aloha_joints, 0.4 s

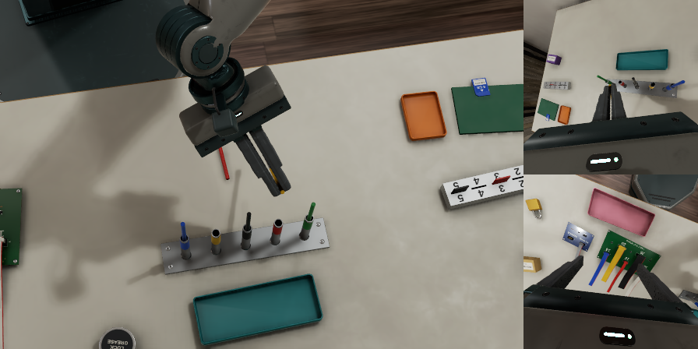R joints 103 58 -93 97 -82 97 -141, 603 -399 174, 0 0 -100, 0 100 0, 128. L joints 112 19 -118 91 -104 76 75, 763 153 154, 48 29 -83, 11 -96 -27, 5. Torso joints 638. Camera 1145 -68 1258, -34 17 -93, 34 94 5
[1.948, 0.334, -2.054, 1.581, -1.810, 1.329, 1.311, 0.04, 1.801, 1.008, -1.625, 1.690, -1.432, 1.693, -2.455, 1.00, 0.638]

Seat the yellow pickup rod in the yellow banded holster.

[1.976, 0.144, -2.131, 1.750, -2.276, 1.550, 2.000, 0.00, 1.801, 1.008, -1.625, 1.690, -1.433, 1.693, -2.453, 1.00, 0.638]
